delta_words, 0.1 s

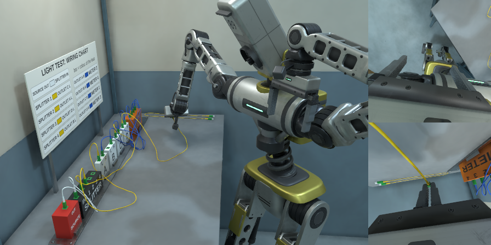R -75 632 1588, -21 55 81, -97 -4 -22, 7. L 258 339 809, -10 100 0, -50 -5 86, 110. Base. Camera 726, -1 39 92, 100 3 0

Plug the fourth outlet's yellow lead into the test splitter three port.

R left 9 up 24 near 55 tipnear 3 cw 5 close 7 L right 0 tipaway 0 B500500500
